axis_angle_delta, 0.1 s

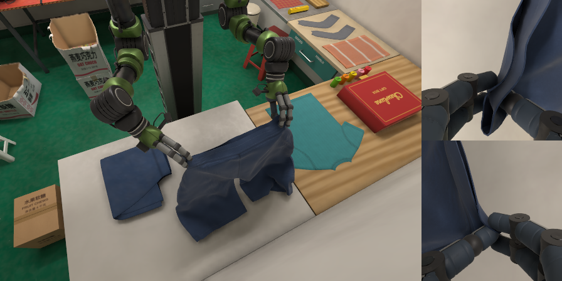R 528 -201 352, 80 54 -25, 30 0 95, 0, tips 0 -3 144, 12 5 145, -12 5 145. L 529 143 342, 92 -26 -29, -30 0 -95, 0, tips 0 6 146, 12 -4 147, -12 -6 148. Base. Camera 753 -257 865, -43 25 -87, 43 90 5

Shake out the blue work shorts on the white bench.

right position: -3.8 0.1 -3.2; rotation: -0.01 1.00 0.08 3.1; thumb: 0.0 2.6 -1.8; index: 0.0 -2.0 -1.1; middle: 0.0 -2.1 -1.2
left position: -3.4 0.1 -3.2; rotation: 0.07 1.00 0.00 3.1; thumb: 0.0 -3.2 -2.1; index: 0.0 2.5 -1.4; middle: 0.0 2.7 -1.6
base: 0.0 0.0 0.0
